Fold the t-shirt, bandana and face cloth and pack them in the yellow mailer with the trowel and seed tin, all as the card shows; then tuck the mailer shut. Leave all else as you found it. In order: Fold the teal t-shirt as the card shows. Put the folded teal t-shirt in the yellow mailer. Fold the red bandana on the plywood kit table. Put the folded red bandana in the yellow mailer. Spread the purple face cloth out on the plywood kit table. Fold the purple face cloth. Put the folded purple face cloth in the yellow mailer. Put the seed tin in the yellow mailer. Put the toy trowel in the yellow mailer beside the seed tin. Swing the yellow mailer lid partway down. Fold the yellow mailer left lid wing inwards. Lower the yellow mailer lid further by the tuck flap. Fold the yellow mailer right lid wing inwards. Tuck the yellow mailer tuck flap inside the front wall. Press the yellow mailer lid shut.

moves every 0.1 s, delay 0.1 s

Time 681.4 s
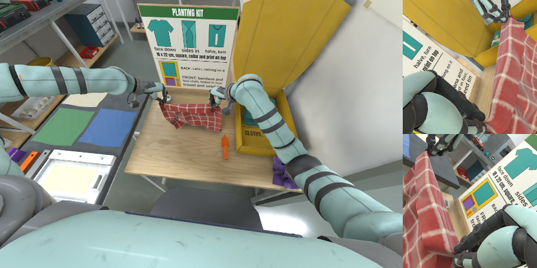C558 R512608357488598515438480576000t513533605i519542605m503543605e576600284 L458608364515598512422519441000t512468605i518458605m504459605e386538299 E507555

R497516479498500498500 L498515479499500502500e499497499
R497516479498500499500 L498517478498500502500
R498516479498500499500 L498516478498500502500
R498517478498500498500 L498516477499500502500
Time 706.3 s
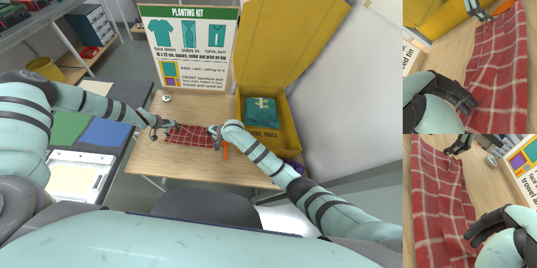C558 R513651341500600500446500584042t513512604i517567605m503566605e577611268 L461651351500600500421500439036t512485604i518437606m504436606e402551313 E507555

R503500496500514500500 L496499495500484500500
R502500496500514499500e491505493 L497500496500484500500
R503501496500513499500e497502497 L497501496501485500500
R503501496500512500500e497502497 L497501496501486500500
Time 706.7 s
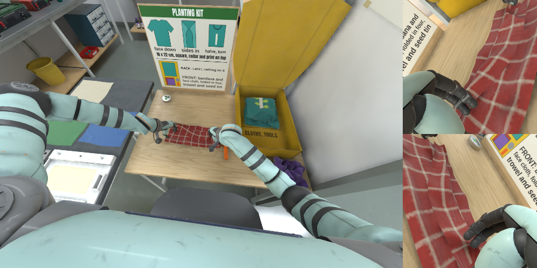C558 R515652340500600500466500594042t513512604i517567605m503566605e573615264 L459652349500600499439499421036t512485604i518437606m504436606e397556309 E507555

R503501496500512500500e497502497 L498500496500486500500
R503501496500511500500e499500500 L499500496500487501500
R503501496500510500500e500499501 L499501497500489501500
R503501497500509500500e499500501 L498501497500489500500
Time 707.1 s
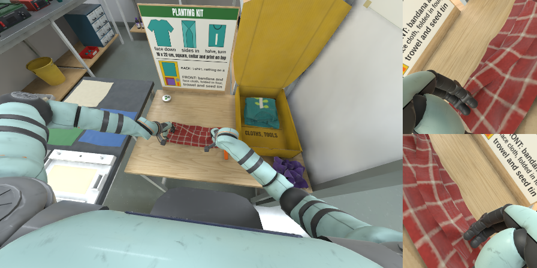C558 R516653338500600499483501599042t513512604i517567605m503566605e572615263 L458653348500600500457500410036t512485604i518437606m504436606e396560306 E507555

R502501498500508500500e498500501 L498501497500490500500
R501500497500507499500e498500501 L498501498500492500500
R501500497500506500500 L499500498500493500500
R502500498500505500500e500499502 L500500497501494500500
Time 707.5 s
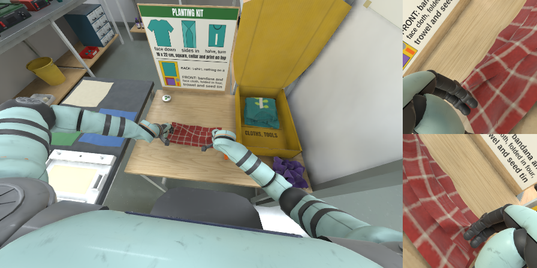C558 R516654337500600499496501600042t513512604i517567605m503566605e571615263 L457654347500600499471499404036t512485604i518437606m504436606e395563305 E507555

R502500499500504500500e502498504 L500499498501496500500
R501499499
hold
hold
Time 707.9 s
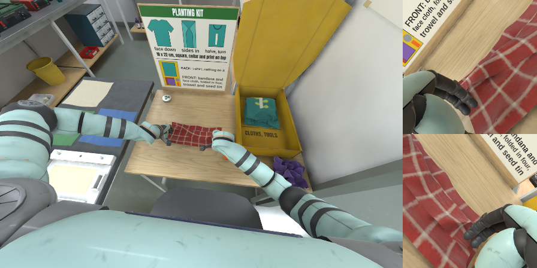C558 R517654337500600499502501600042t513512604i517567605m503566605e571615263 L456654347500600500478500403036t512485604i518437606m504436606e395565305 E507555

hold
hold
R501499499
hold
R502499499 L501499499
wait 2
R501500498t500501500i500499500m500499500 L501500499
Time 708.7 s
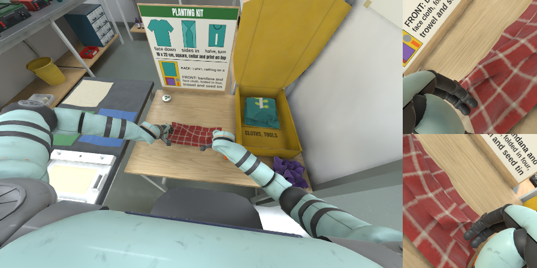C558 R517654337500600499502501600042t513512604i517567605m503566605e572615263 L456654347500600500478500403036t512485604i518437606m504436606e395565305 E507555

R501502498t500502500 L501501498500499500500
R502504497501501500500t500506499i500497500m500498499 L501503498500498500500
R502505497501502500500t500502500i500498500m500497500 L501505498500498500500
R501506498500502500500t500502500m500499500 L501506498500498501500
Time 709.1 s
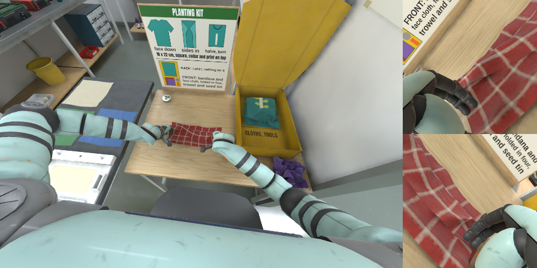C558 R517656337500600500502500600039t513514604i517566605m503565605e572615262 L457656347500600500479500402036t512485604i518437606m504436606e396566305 E507555

R501506498500502500500t500505500i500497500m500498500 L500506498
R501505498t500501500i500499500m500499500 L501505499500499500500
R501504499t500504500i500497500m500498500 L501503499
Rt500498500i501500500m501500500 L500501499
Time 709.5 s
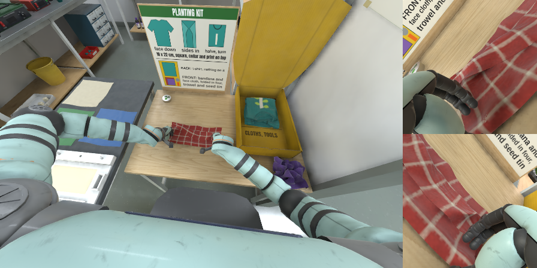C558 R517659336500600500505500600033t513518604i517563605m503563605e571616261 L457659346500600499481499402036t512485604i518437606m504436606e397569304 E507555

Rm500501500
Ri500501500m500501500
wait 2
R501500499 L501500499
R501501499 L501501499
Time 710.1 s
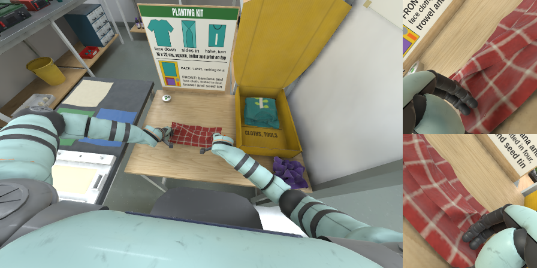C558 R518660336500600500505500600035t513516604i518563605m503563605e571616261 L456659346500600499481499402036t512485604i518437606m504436606e397569304 E507555

L501501499
R500500499 L501500499
R500500499 L500500499
R500500499
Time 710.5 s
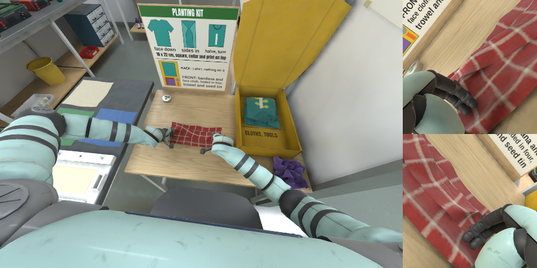C558 R518660336500600500505500600035t513516604i517563605m503563605e571616261 L457660346500600500481500402036t512485604i518437606m504436605e397570304 E507555

R501500499 L501501499
R501500499
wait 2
Rt500504500i500496500m500495500 Lt500494500i500505500m500505500
R500500498 L500500498
R500500497t500504500i500496500 L500500497i500506500
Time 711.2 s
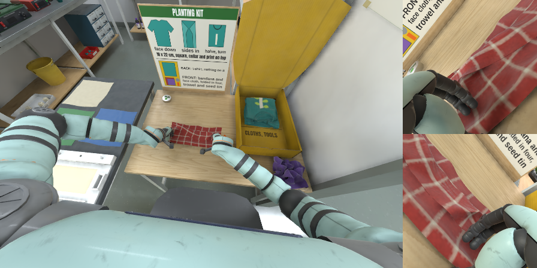C558 R518661337500600500505500600033t513517604i517562605m503563605e571616262 L457661347500600500481500402034t512484605i518438605m504437605e397570305 E507555

R500500497t500503500i500496500m500496500 L500501496t500495500i500506500m500505500
R501500497t500503500i500496500m500496500 L500501496t500496500i500506500
R501500496t500503500i500496500m500496500 L499501496t500496500i500506500m500504500
Rt500503500i500496500m500496500 L499501496t500496500i500507500m500505500
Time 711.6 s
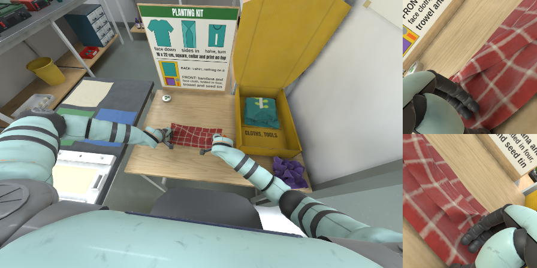C558 R517661336500600500505500600024t513521604i517558605m503557605e571616261 L456660346500600500481500402021t512477605i518443606m504444605e397570304 E507555

R500500497t500503500i500496500m500496500 L500501496t500495500i500507499
R500501497t500503500i500496500m500496500 L500501496t500495500i500507499m500505500
R500501497t500504500i500496500m500496500 L500502496t500495500i500507500m500504501
R501501496t500504500i500496500m500496500 Lt500494500i500506500m500504501
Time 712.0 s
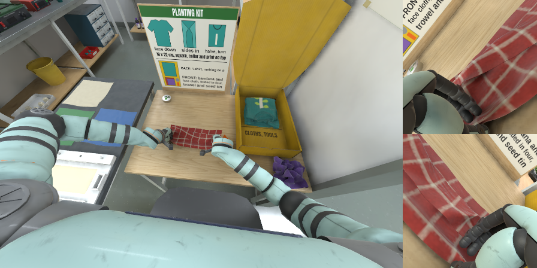C558 R517661335500600500505500600017t513524604i517553605m503553605e571616260 L456660345500600500481500402011t513473605i518450606m504449605e396571304 E507555

R501501496t500504500i500495500m500496500 L499502496t500494499i500500499m500505500
Rt500505500i500495500m500496500 L499502496t500493499m500506499
R500502497t500505500i500499500m500496501 L499502496t500493499m500506499
R500502496t499506500m500496500 L499501496m499500500
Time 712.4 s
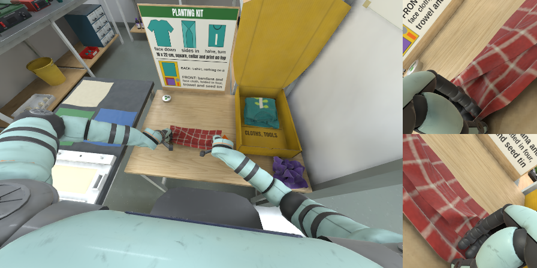C558 R517660334500600501505499600011t513526605i518552606m503548605e571617260 L456661345500600500481500402003t513469605i518452605m504454605e396571304 E507555

R501502496t499507500m500495500 L499501496t500497499i500501500m500501500
R501501497t499507499m500494499 L499502497t500493497i500504499m500503499
Rt500508499m500495500 Lt500489496i500507498m501504498
Rt500508499m500495500 Lt501488496m500504499
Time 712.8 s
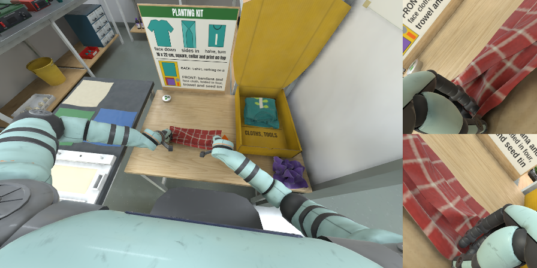C558 R517660333500600500505500600005t513531605i518554606m503543605e572617259 L456661344500600500481500402002t513467605i518451605m503454605e396571303 E507555

R500500499t500506499i500495499m500499500 Lm500504499
Rt501509497i500491498m500497498 Li499506498
Rt501514495i500490497m501495497
Rt501514495i500491497m501494497
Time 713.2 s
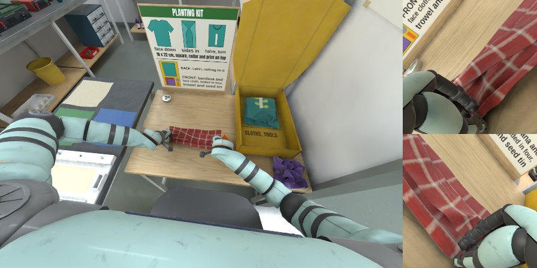C558 R517660333500600500505500600000t513533606i518550606m503542606e571617259 L456661344500600500481500402000t513466605i518452605m503455605e396571303 E507555

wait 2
Rt501513496i499495498m500495498 L500501498t501490497i500505499m500503499
R500500498t500500499i499504500m499507500 L499501497t500501499i500496500m500494500
R500500497t500481500i500519501m499524501 L499501496t500517501i500484501m500486501
R500499496t500472500i500524501m500532500 L500501495t500525500i500479500m500477500
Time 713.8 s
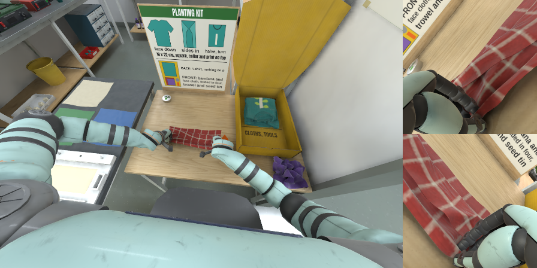C558 R517660333500600500505500600000t513533605i518548605m503543606e571617259 L456661343500600500481500402001t513466605i518452605m503453605e395571303 E507555

R501498496t500472499i500523500m501528499 L500500496t500523500i500478500m501478500
R501498497m501521497 L500499496t500515499i500482499m501481499
R500496497t500493499 L500497496t500506499i500488499m501487499
R500494496499500501500m500502500 L500495496i500496500m500492500
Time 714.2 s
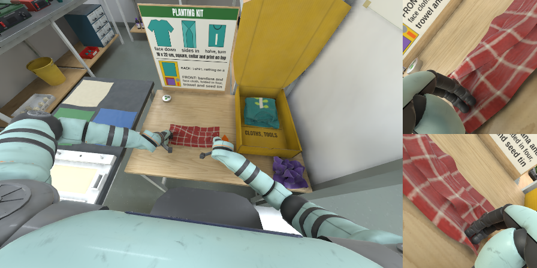C558 R517660331500600500505500600057t513506605i518574606m504575605e572617257 L456660342500600500481500402048t513491605i518429605m504430605e395571302 E507555

R500492496m500497501 L500492496i500503501m500501501
R500491497500500500500 L501490497i500505501m500505501
R499488501 L503487500
R499486505 L505486504t500499500i500502500m500503500
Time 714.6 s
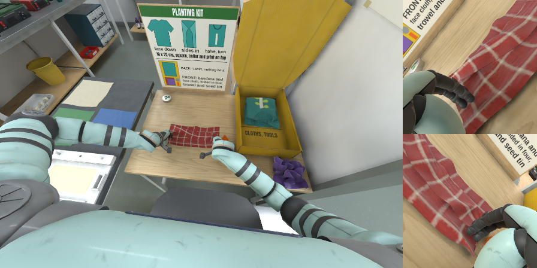C558 R517658330500600499505501600061t513503605i518576606m504577605e571618256 L456658340500600500481500402054t513493604i518426605m504425605e394569301 E507555

R499486509 L508487508
R498489510e501494516 L509489510
R498493511e505491519 L510492510500501500500
R498497511500499500500e503492517 L510496509
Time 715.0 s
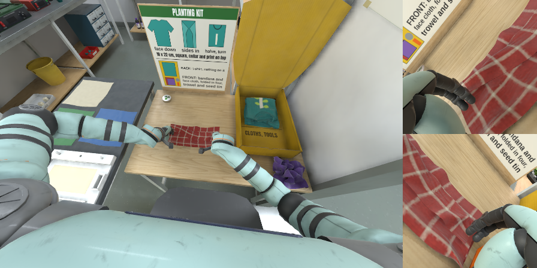C558 R516652334500600499505501600060t513503605i518576606m504576605e570616260 L458653344500600500481499402050t513492604i518429605m504429605e395567304 E507555

R498498510e501494513 L510498509500501500500
R498499510500499500500 L509498509500501500500
R498498510 L509498509
R498499510501499500500 L509498509501501500500
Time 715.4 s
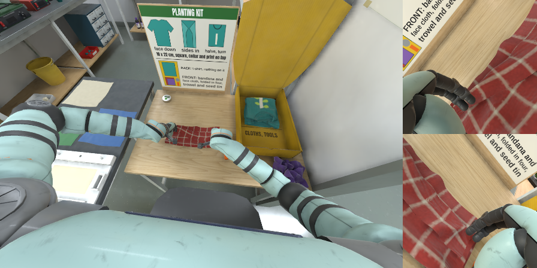C558 R515652339500600499504501600060t513503605i518576606m504576605e571614267 L462652348500600499480499402050t513492604i518429605m504429605e398566307 E507555

R498499509 L508498508e509498507
R498498508500499500500 L507498508500501500500
R498498506 L506498507
R499499505500499501500 L505499504500501500500
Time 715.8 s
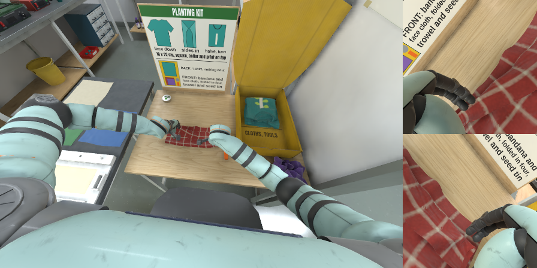C558 R514652343500600499502501600060t513503605i518576606m504576605e569612270 L466652352500600499478499402050t513492604i518429605m504429605e402566310 E507555

R500499502
hold
L501498499
hold
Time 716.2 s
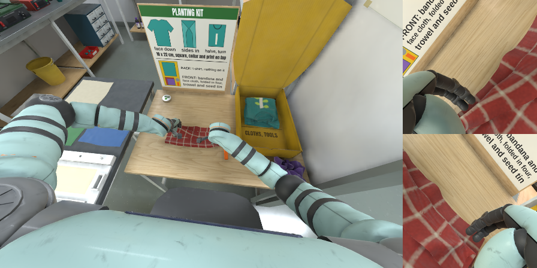C558 R513652345500600499501501600060t513503605i518576606m504576605e569611271 L467652354500600499477499403050t513492604i518429605m504429605e404566310 E507555

R501499500 L501499500
R501500503 L503500502
R500501505500501500500 L505501505
R500503507 L507502507500499500500
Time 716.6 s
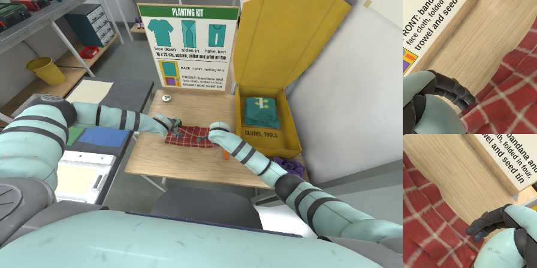C558 R513652346500600499502501600060t513503605i518576606m504576605e569611272 L468652355500600499477499403050t513492604i518429605m504429605e404566311 E507555

R500504509501501500500 L507504508
R500506508501502500500 L507506508
R500508505500502500500 L506507506501499500500
R500508502 L504508502
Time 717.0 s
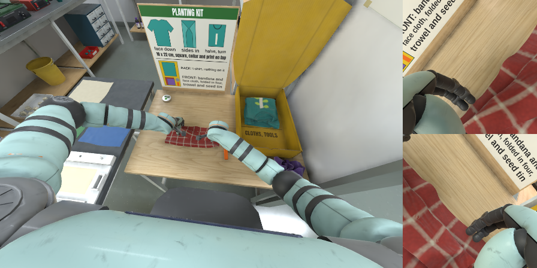C558 R513655349500600499504501600060t513503605i518576606m504576605e567610274 L470655358500600499478499402050t513492604i518429605m504429605e408568312 E507555

R500508500 L502509500
R500508499 L502508499
R501506499 L501506499
R501503499 L501503499
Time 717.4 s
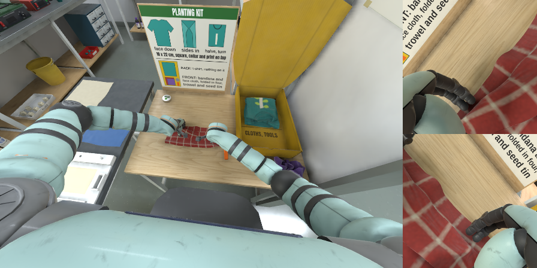C558 R513659350500600499505501600060t513503605i518576606m504576605e565609274 L472660359500600500479500402050t513492604i518429605m504429605e411572312 E507555

hold
hold
R500498499 Lm499501500
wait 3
R501499499
L500499499m501500500
R500500499 L500500499
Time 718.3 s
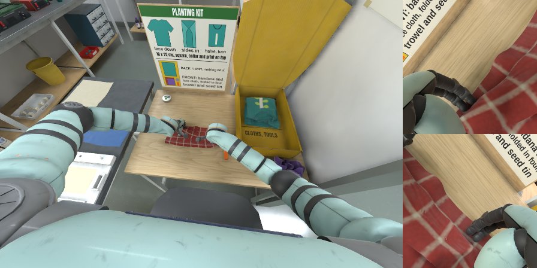C558 R513660350500600499505501600060t513503605i518576606m504576605e565610274 L472660359500600500479500402050t513492604i518429605m503429605e411573312 E507555

hold
Lm500500501
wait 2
R501499499t500499500m500501500
Rt500493500i500506500m500506500 L500500498t500506500i500494500m500494500
R500500497t500488499i500509500m500512500 L500500497t500512500i500489500m500486500
